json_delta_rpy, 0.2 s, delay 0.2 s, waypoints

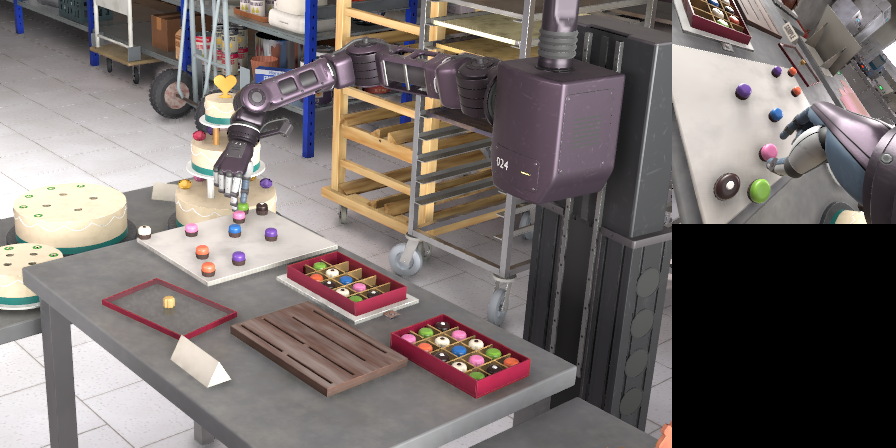R 444 -429 52, 0 0 -100, 76 65 0, 19, tips 12 17 105, 13 61 106, 6 36 62, -8 34 55, -18 33 50. Base. Camera 1372 1408 828, -49 -79 -37, -85 52 3

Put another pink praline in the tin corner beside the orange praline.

{"arm": {"position": {"x": -0.3, "y": -0.1, "z": -20.7}, "rotation": {"roll": 0.5, "pitch": 0.1, "yaw": 0.0}, "thumb": {"thumb_x": 0.1, "thumb_y": -0.2, "thumb_z": 0.0}, "index": {"index_x": 0.0, "index_y": -0.8, "index_z": 0.0}, "middle": {"middle_x": 0.0, "middle_y": 0.1, "middle_z": -0.7}, "ring": {"ring_x": 0.0, "ring_y": 0.0, "ring_z": -0.6}, "little": {"little_x": 0.2, "little_y": 0.0, "little_z": -0.3}}, "base": {"forward": 0.0, "left": -0.3, "turn_left": 0.0}}
